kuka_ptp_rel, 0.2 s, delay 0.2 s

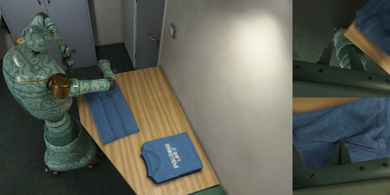R joints 72 14 -94 80 97 -92 110, 459 -39 34, 0 0 -100, -23 -97 0, 3. L joints 104 48 -127 140 92 -78 120, 282 194 126, -1 -1 -100, 5 -100 1, 40. Torso joints 381. Base. Camera -190 -1143 1381, 46 44 -77, 74 -67 5

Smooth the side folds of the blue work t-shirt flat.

R: PTP_REL {A1 -0.10, A2 0.01, A3 -0.03, A4 -0.03, A5 -0.08, A6 0.07, A7 -0.03}
R: GRIP(14.1)
